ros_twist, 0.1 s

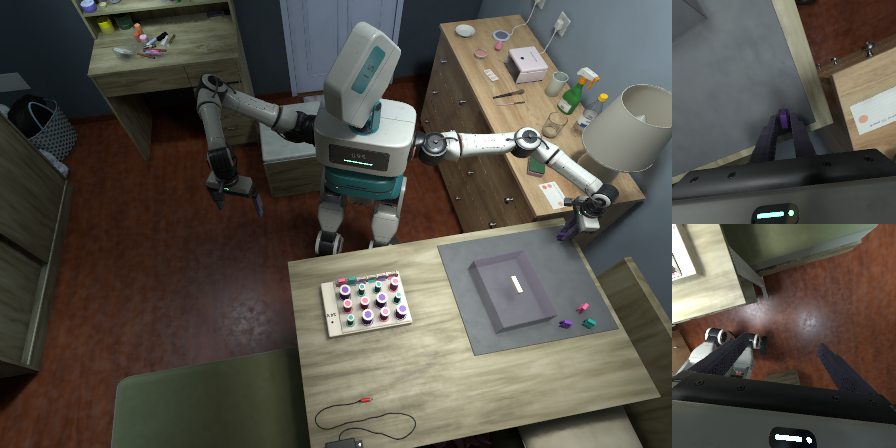R 381 -355 252, 0 0 -100, 0 -100 0, 128. L 111 804 49, -1 0 -100, -99 -14 1, 24. Base. Camera 1007 124 1375, -49 -12 -86, -22 98 -1

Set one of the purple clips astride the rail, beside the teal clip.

right_twist: {linear: {x: 0.000, y: 0.000, z: 0.000}, angular: {x: 0.00, y: 0.00, z: 0.00}}
right_gripper: {position: 0.128}
left_twist: {linear: {x: 0.000, y: 0.000, z: 0.000}, angular: {x: 0.00, y: 0.00, z: 0.00}}
left_gripper: {position: 0.000}
cmd_vel: {linear: {x: 0.000, y: 0.000}, angular: {z: 0.00}}
